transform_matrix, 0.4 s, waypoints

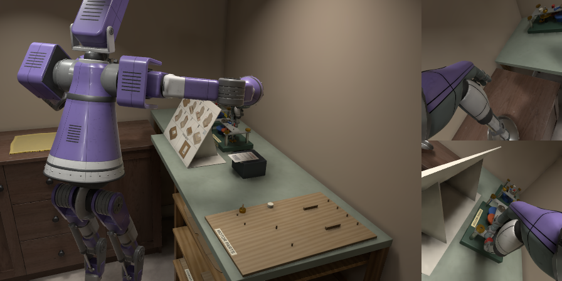R 407 -476 167, 4 2 -100, 84 53 5, 4, tips 15 36 125, 24 56 126, 6 55 125, -10 43 56. L 495 175 247, 0 0 -100, -100 0 0, 96, tips 15 12 123, 21 -106 124, 4 -106 125, -13 -107 122. Base. Camera -1098 -694 725, 90 20 -39, 23 -97 4
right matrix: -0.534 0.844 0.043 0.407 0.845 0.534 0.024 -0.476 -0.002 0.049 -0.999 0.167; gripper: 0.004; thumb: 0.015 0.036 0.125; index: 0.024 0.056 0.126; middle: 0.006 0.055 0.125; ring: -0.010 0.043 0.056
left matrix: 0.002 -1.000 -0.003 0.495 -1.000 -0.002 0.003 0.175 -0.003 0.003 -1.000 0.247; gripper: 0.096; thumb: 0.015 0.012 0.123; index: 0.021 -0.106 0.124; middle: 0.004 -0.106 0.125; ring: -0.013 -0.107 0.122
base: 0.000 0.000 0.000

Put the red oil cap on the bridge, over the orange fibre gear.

right matrix: -0.630 0.775 0.046 0.540 0.777 0.629 0.030 -0.423 -0.006 0.054 -0.999 0.172; gripper: 0.000; thumb: 0.018 0.051 0.119; index: 0.022 0.047 0.123; middle: 0.006 0.049 0.123; ring: -0.010 0.043 0.055
left matrix: 0.001 -1.000 -0.004 0.496 -1.000 -0.001 0.002 0.175 -0.002 0.004 -1.000 0.246
